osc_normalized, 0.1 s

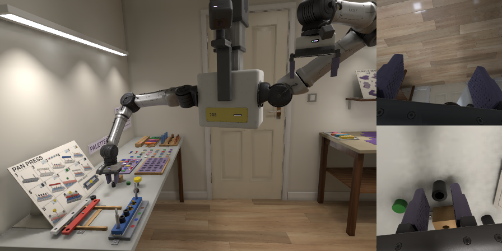R 276 -612 818, 0 0 -100, 36 -93 0, 34. L 342 336 1348, 0 0 -100, 0 -100 0, 94. Base. Camera 1069 288 1333, -88 -44 -19, -44 90 -5

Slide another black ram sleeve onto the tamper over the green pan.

[0.001, 0.001, -0.023, 0.000, 0.000, 0.000, 0.28, 0.000, 0.000, 0.000, 0.000, 0.000, 0.000, -1.00, 0.000, 0.000, 0.000]
